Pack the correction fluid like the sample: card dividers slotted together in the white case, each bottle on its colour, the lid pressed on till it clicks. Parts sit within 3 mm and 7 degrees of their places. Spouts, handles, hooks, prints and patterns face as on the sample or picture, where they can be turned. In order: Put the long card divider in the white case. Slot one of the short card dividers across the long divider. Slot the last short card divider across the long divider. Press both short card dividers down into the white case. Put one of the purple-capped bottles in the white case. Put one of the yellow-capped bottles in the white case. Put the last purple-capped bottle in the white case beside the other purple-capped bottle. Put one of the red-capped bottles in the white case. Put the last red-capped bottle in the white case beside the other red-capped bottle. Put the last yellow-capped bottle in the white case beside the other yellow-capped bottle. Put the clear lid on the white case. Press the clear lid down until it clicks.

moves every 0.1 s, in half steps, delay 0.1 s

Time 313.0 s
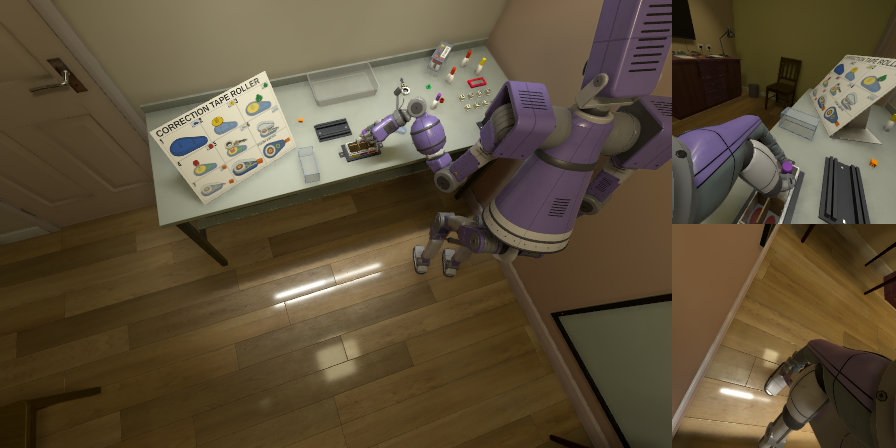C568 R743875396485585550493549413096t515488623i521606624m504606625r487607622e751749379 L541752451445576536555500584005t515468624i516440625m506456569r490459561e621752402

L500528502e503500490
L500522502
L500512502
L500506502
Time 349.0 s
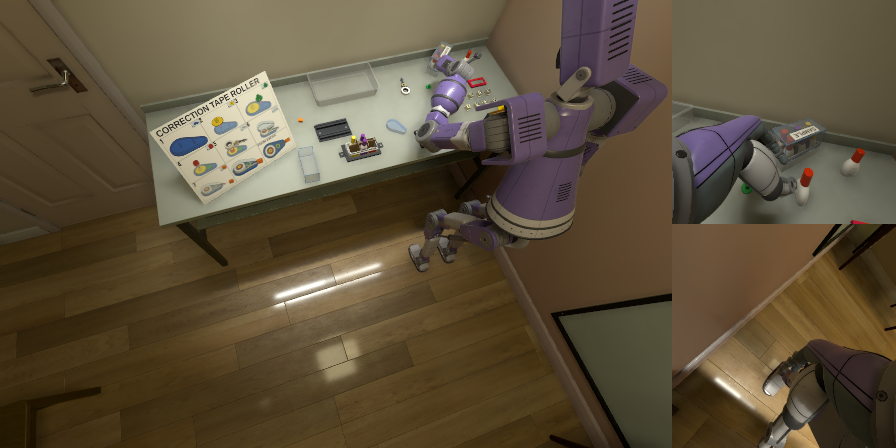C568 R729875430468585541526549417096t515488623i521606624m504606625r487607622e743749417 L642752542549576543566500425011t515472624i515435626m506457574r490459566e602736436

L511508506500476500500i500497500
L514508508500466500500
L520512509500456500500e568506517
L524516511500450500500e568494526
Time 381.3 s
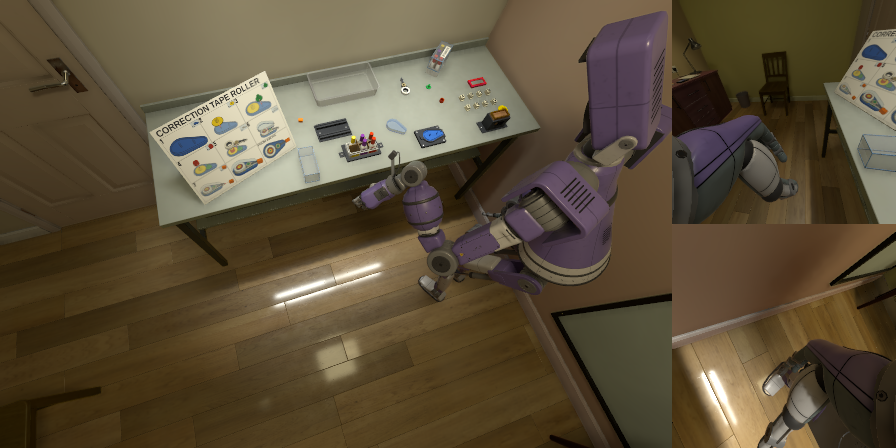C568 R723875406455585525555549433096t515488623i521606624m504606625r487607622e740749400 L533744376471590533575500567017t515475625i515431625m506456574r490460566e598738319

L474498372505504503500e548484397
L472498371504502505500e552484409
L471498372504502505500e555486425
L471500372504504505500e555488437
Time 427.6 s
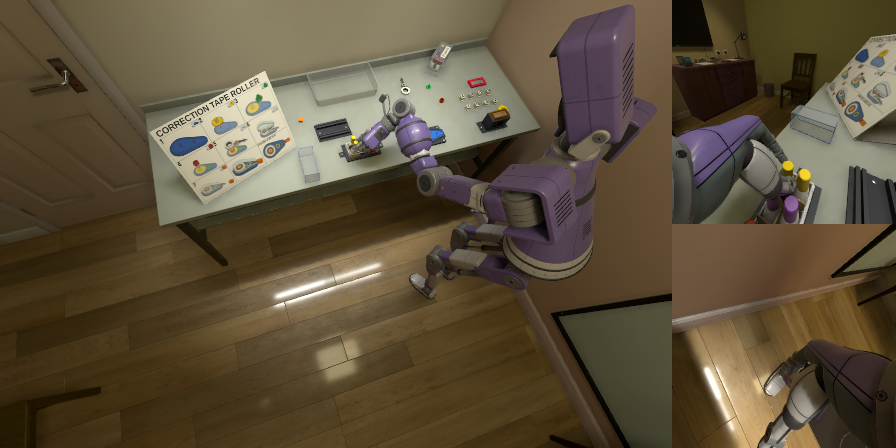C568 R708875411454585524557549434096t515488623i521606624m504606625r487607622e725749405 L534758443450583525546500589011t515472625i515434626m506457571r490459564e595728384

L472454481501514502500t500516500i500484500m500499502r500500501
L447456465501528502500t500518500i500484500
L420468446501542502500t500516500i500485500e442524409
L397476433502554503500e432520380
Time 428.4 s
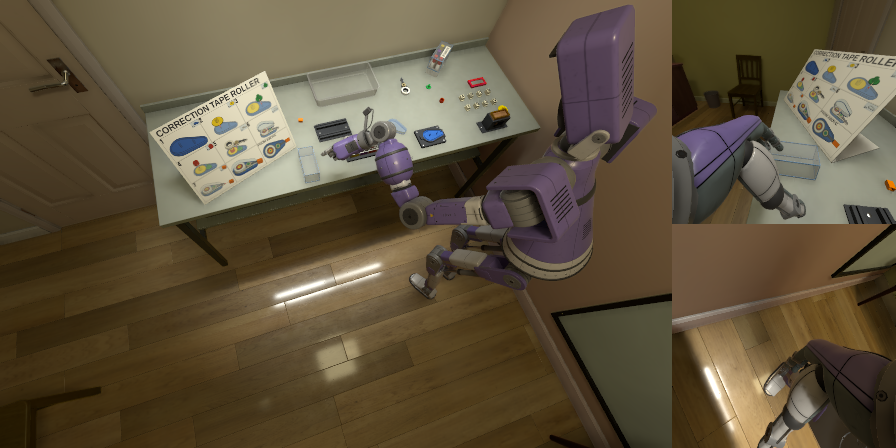C568 R708875411454585524557549434096t515488623i521606624m504606625r487607622e725749405 L510745428466581547580500559052t515499625i515408626m506456574r490460566e577732353

L416506457504544502500
L439526477504532502500
L462536494503516500500
L484536505
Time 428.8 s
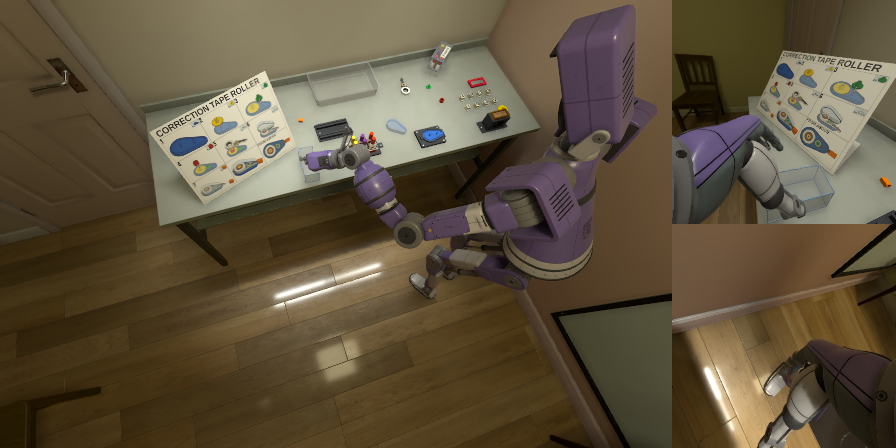C568 R708875411454585524557549434096t515488623i521606624m504606625r487607622e725749405 L491745417484579559597500525052t515499625i515407626m506456574r490460566e569726338

L496528508
L498516504500500500500
L498506501
hold
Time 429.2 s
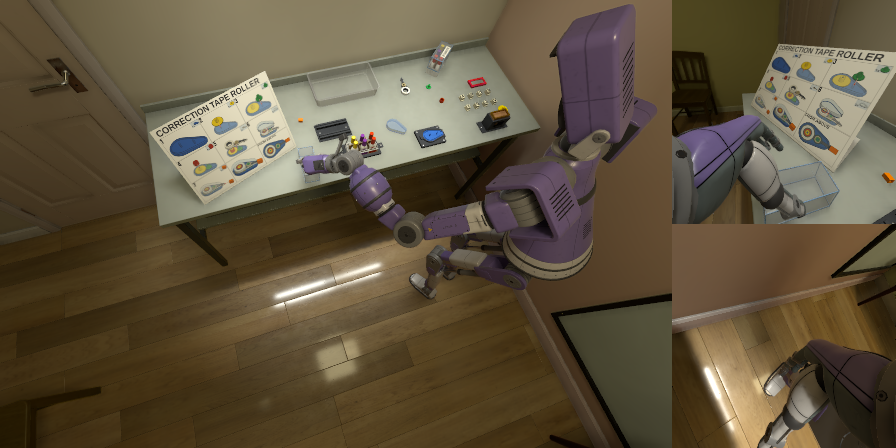C568 R708875411454585524557549434096t515488623i521606624m504606625r487607622e725749405 L488750418486579560597500523052t515499625i515407626m506456574r490460566e569726339

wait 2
Lt500502500i501497500m499500507r500501502
Lt500506500i503493500m499494526r499501518
Lt500510499i505489499m498469545r498485543
Lt500510498i504492498m501446540r497453552
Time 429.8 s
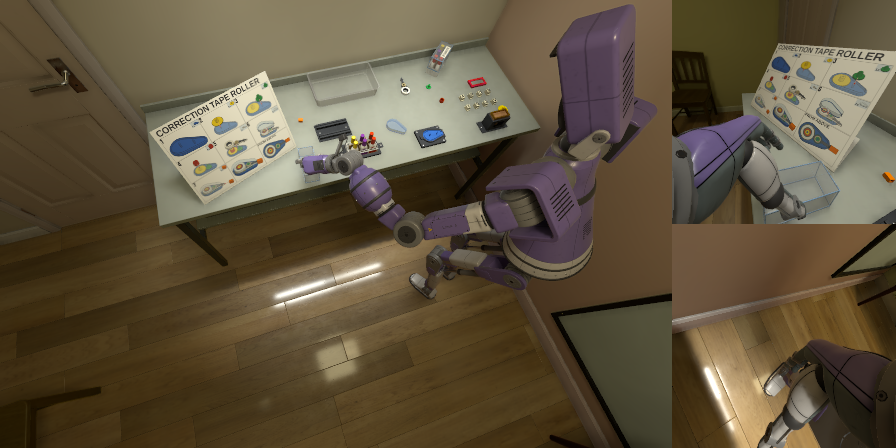C568 R708875411454585524557549434096t515488623i521606624m504606625r487607622e725749405 L488750418486579560597500523057t515502625i516403626m504456585r490462572e569727339

Lt500507498i501498499m502449523r498440534
Lm498471504r499455510
Lm498485500r500480499
Li500499500r500489498
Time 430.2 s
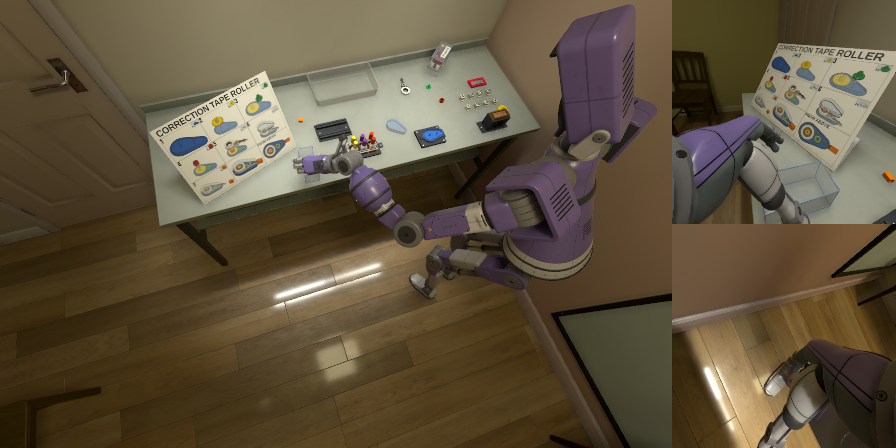C568 R708875411454585524557549434096t515488623i521606624m504606625r487607622e725749405 L488750418486579560597500523096t515511623i521395624m506404626r487410624e569727339

hold
hold
hold
hold
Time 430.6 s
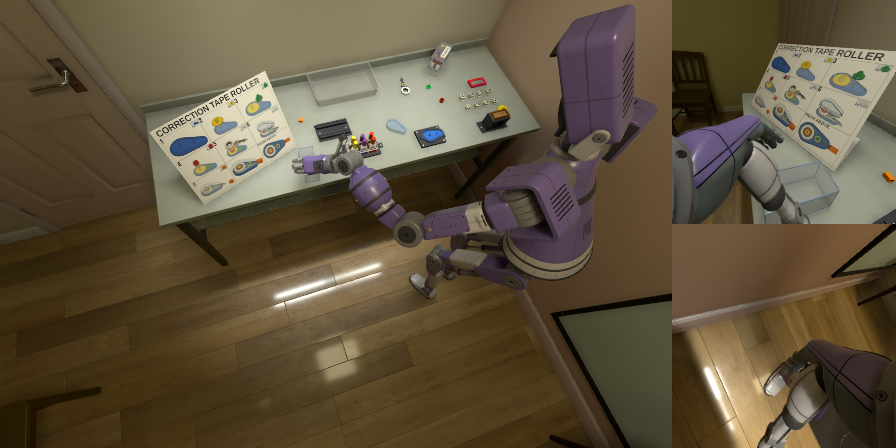C568 R708875411454585524557549434096t515488623i521606624m504606625r487607622e725749405 L488750418486579560597500523096t515512623i521394624m504393626r487394621e569727339

hold
L499516508t500489502i500510502m500506500r500506500
L497532515m500511500r500512500
L496548524t500491501i500507501m500511500r500512500
L492556526t500495500i500504500m500504500r500505500
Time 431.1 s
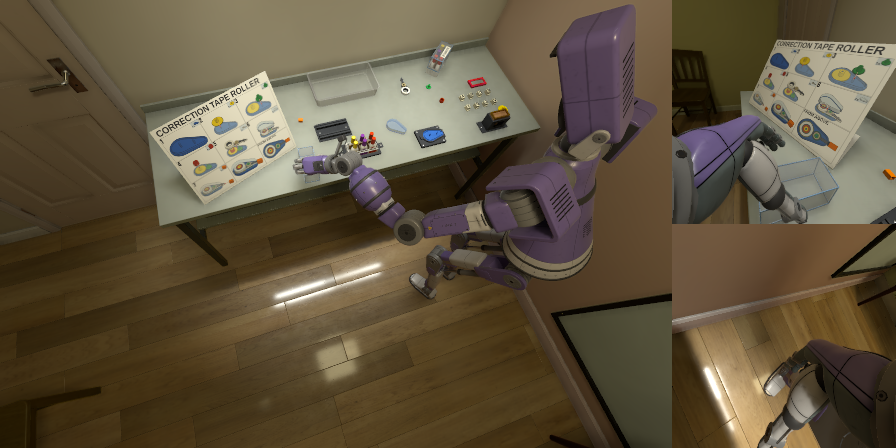C568 R708875411454585524557549434096t515488623i521606624m504606625r487607622e725749405 L488755420486579560597500523085t515503624i521403626m504402626r487403622e570727341

L493552523m500504500r500503500
L495538519i500503500r500501500
L497522510t500495501i500501500m500502500
L499512506t500499500m500501500
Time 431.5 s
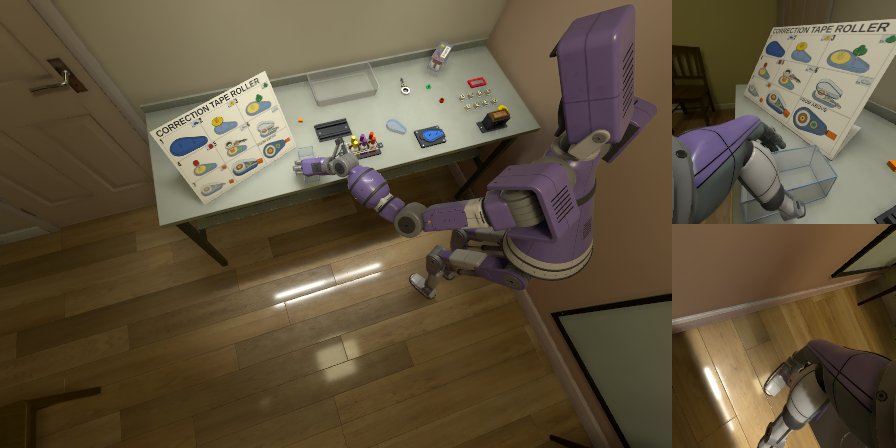C568 R708875411454585524557549434096t515488623i521606624m504606625r487607622e725749405 L487764424486579560597500523078t515499624i521406626m504407626r487407621e571728348

Li500501500
hold
Lt500501500
hold
Lt500497500i500501500m500502500r500503500
L498500501t500495500i500503500m500505500r500505500
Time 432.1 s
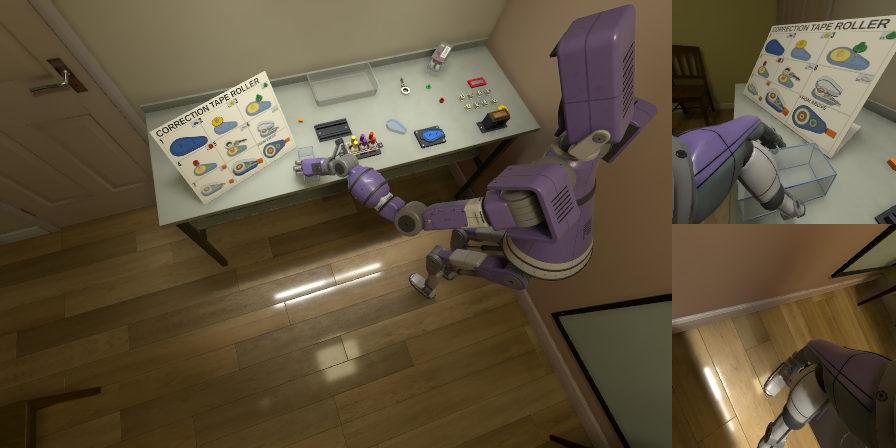C568 R708875411454585524557549434096t515488623i521606624m504606625r487607622e725749405 L487765425486579560597500523076t515499624i521408626m504407626r487407621e572728349

Li500503500r500505500
Lt500495500i500503500m500505500r500505500
Lt500495500i500503500m500505500r500505500
Li500503500m500505500r500505500
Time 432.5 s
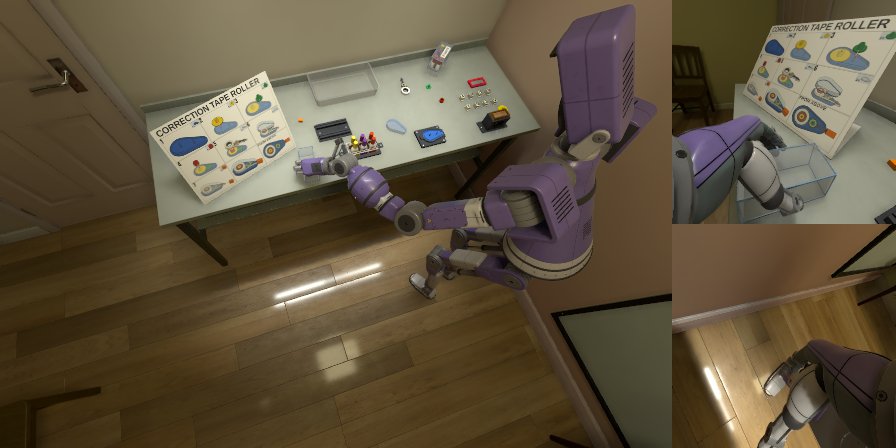C568 R708875411454585524557549434096t515488623i521606624m504606625r487607622e725749405 L486765425486579560597500523065t515492624i521411626m504413626r487414621e572728349

Lt500496500i500504500m500505500r500505500
Lt500496500m500505500r500505500
Lt500501500i500504500m500502500r500505500
Li500504500m500500499r500499500
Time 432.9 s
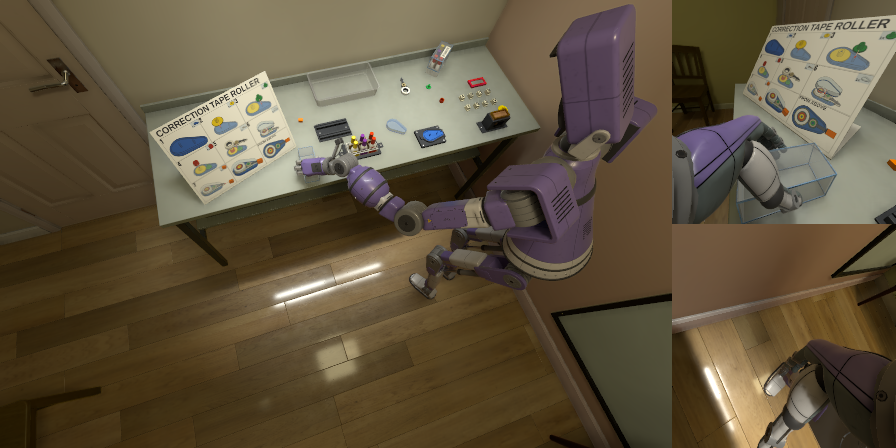C568 R708875411454585524557549434096t515488623i521606624m504606625r487607622e725749405 L486765425486579560597500523058t515490624i521415626m504418626r487419622e572728349

Li500504500r500499500
Li500504500
Li500500499
Lt500493500i500502499m500501500r500501500
Lt501487499i500505499m500503500
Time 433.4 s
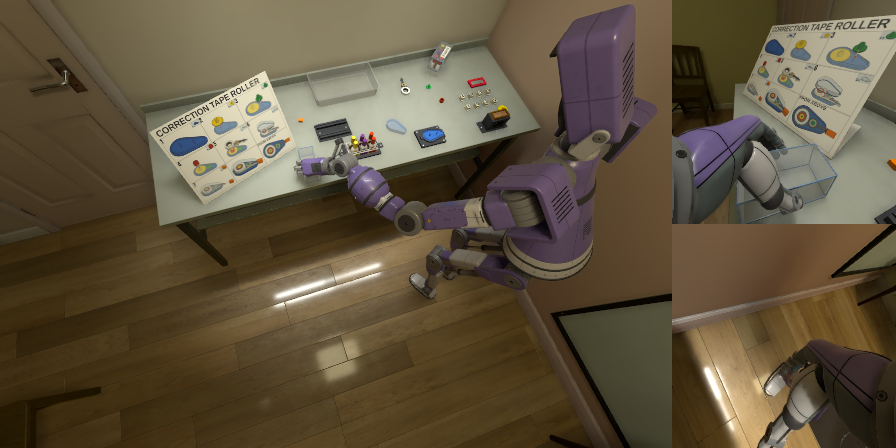C568 R708875411454585524557549434096t515488623i521606624m504606625r487607622e725749405 L486765425486579560597500523058t515492624i521419625m504418625r487419622e572728349

Lt501484499i500508500m500504500r500502500
Lt501486499i500509500
Lt500485498i500511499m500506499r500503500
Lt500486499
hold
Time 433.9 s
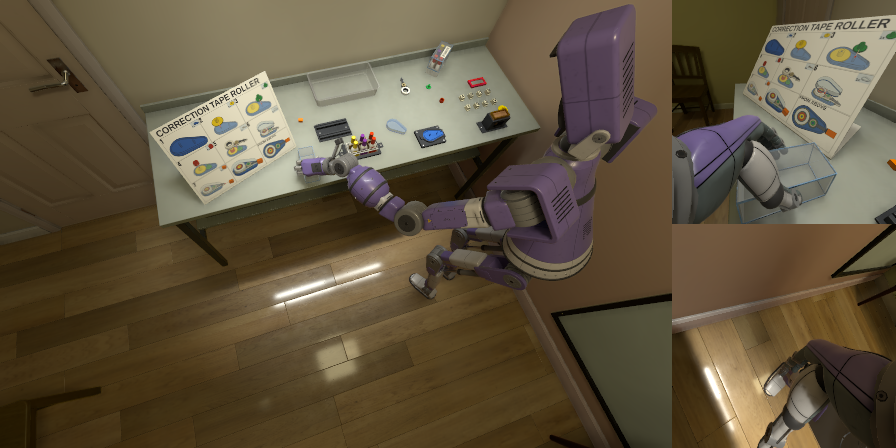C568 R708875411454585524557549434096t515488623i521606624m504606625r487607622e725749405 L486765425486579560597500523054t515489624i521419625m504419625r487419622e572728349

Lt500485498i500509499
L500498500
L500484500
L500464500
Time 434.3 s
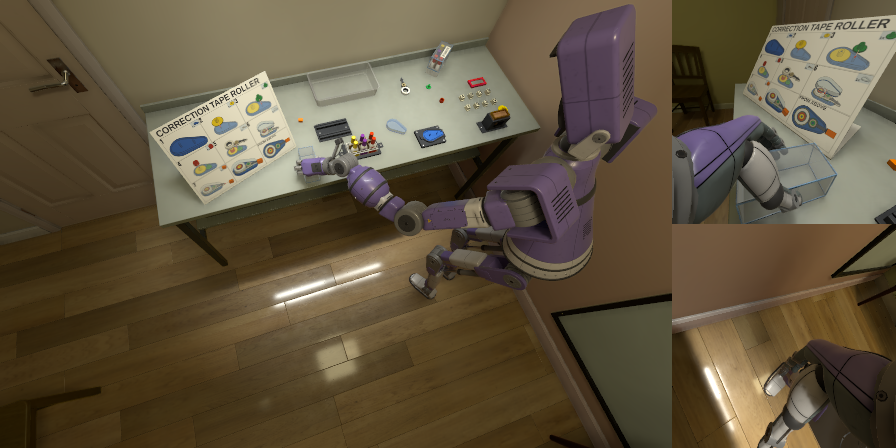C568 R708875411454585524557549434096t515488623i521606624m504606625r487607622e725749405 L486765425486579560597500523054t515489624i521420625m504420625r487420622e572728349

L501440502
L507422502500504500500e482484483
L522410508500518500500e476480473
L538408516500534500500e477476470
